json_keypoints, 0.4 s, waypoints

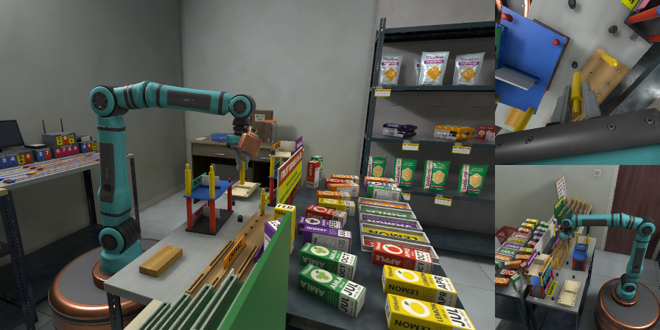R 487 385 211, 0 0 -100, 19 98 0, 17. Base. Camera 1304 -169 458, -79 56 -24, 57 82 1
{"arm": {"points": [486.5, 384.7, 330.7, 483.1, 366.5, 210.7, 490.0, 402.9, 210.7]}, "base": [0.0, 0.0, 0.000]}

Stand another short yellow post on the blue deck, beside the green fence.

{"arm": {"points": [375.6, 332.2, 367.1, 373.3, 322.2, 247.1, 377.0, 341.9, 247.1]}, "base": [0.1, 0.0, 0.000]}
